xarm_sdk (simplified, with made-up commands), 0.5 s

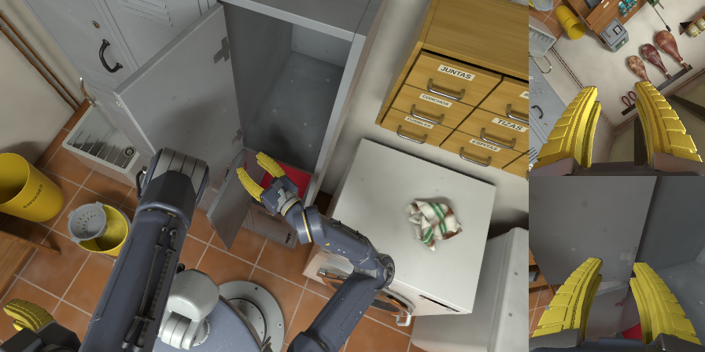R 428 161 1351, 21 97 -10, 98 -21 0, 49. L -112 168 1718, -30 86 -41, -84 -4 54, 59. Camera 132 -128 2229, 31 25 -92, 60 -80 -1
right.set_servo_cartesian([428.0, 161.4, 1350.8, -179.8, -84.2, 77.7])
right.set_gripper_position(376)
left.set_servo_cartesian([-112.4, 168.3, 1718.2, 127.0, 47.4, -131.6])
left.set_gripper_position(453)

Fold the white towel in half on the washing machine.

right.set_servo_cartesian([458.6, 60.3, 1288.8, -180.4, -80.7, 72.9])
right.set_gripper_position(354)
left.set_servo_cartesian([-75.7, 54.4, 1740.9, 116.8, 44.1, -118.6])
left.set_gripper_position(423)
